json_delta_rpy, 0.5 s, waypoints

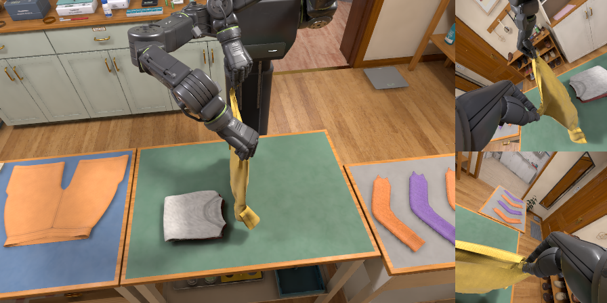R 635 -118 1146, 0 0 -100, 43 90 0, 0, tips 12 33 105, 14 45 106, 6 38 53, -9 36 47, -18 35 43. L 398 -115 1173, 0 0 -100, -94 -35 0, 0, tips 13 -33 105, 14 -45 106, 5 -38 53, -9 -36 47, -18 -35 43. Base. Camera 1080 -178 1695, -64 3 -77, 9 99 -4

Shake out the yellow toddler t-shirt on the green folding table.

{"right": {"position": {"x": -0.3, "y": 30.0, "z": -42.8}, "rotation": {"roll": 0.1, "pitch": 0.1, "yaw": -0.1}, "thumb": {"thumb_x": 2.3, "thumb_y": 22.6, "thumb_z": -9.4}, "index": {"index_x": 4.2, "index_y": -21.1, "index_z": -10.1}, "middle": {"middle_x": 0.0, "middle_y": -0.8, "middle_z": 0.6}, "ring": {"ring_x": -0.4, "ring_y": -0.5, "ring_z": 0.4}, "little": {"little_x": 0.8, "little_y": -1.3, "little_z": 1.3}}, "left": {"position": {"x": -0.8, "y": 33.5, "z": -43.5}, "rotation": {"roll": 0.2, "pitch": -0.3, "yaw": 1.3}, "thumb": {"thumb_x": 2.5, "thumb_y": -21.7, "thumb_z": -9.1}, "index": {"index_x": 4.0, "index_y": 21.7, "index_z": -9.5}, "middle": {"middle_x": 0.0, "middle_y": 0.5, "middle_z": 0.2}, "ring": {"ring_x": -0.4, "ring_y": 0.5, "ring_z": -0.4}, "little": {"little_x": 0.3, "little_y": 0.0, "little_z": 0.0}}, "base": {"forward": 0.0, "left": 0.2, "turn_left": 0.0}}
